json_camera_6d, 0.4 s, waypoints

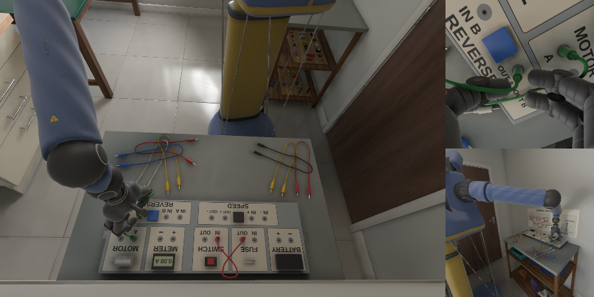R -278 206 707, -8 51 85, -53 70 -48, 17, tips 0 -22 159, 15 18 160, -15 17 160. Base. Camera 793, 8 -51 -86
{"arm": {"position": [-0.278, 0.206, 0.707], "rotation": [0.846, 0.489, -0.212, -0.527, 0.705, -0.476], "gripper": 0.017, "thumb": [0.000, -0.022, 0.159], "index": [0.015, 0.018, 0.160], "middle": [-0.015, 0.017, 0.160]}, "base": [0.000, 0.000, 0.000]}

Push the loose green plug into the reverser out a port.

{"arm": {"position": [-0.270, 0.190, 0.674], "rotation": [0.846, 0.490, -0.209, -0.526, 0.706, -0.474], "gripper": 0.051, "thumb": [0.000, -0.037, 0.160], "index": [0.015, 0.038, 0.161], "middle": [-0.015, 0.035, 0.162]}, "base": [0.000, 0.000, 0.000]}
